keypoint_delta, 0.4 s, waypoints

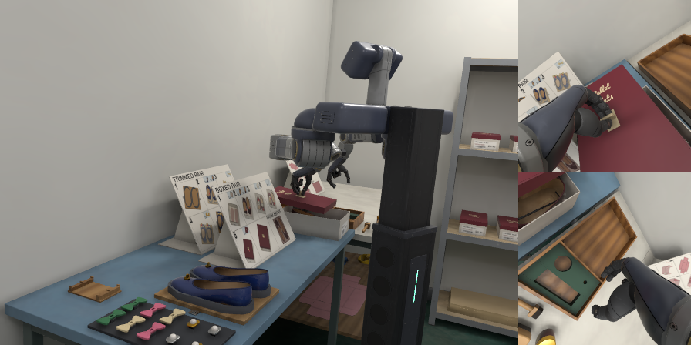R 428 378 2111, 44 89 6, -85 39 36, 58, tips 15 10 124, 24 84 126, 7 83 125, -10 41 66, -22 39 59. L 205 382 1858, -1 99 13, 91 7 -40, 3, tips 15 -37 125, 23 -55 125, 7 -55 125, -10 -42 59, -21 -40 53. Base. Camera 553, 1 16 99, 100 -6 0

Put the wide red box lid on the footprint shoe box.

R500500500496503502504499499t500500500i500501500m500500500r500500500l500500500 L501504499495500501503501497t500494498i499503499m500503498r500501501l501500501 B500500500
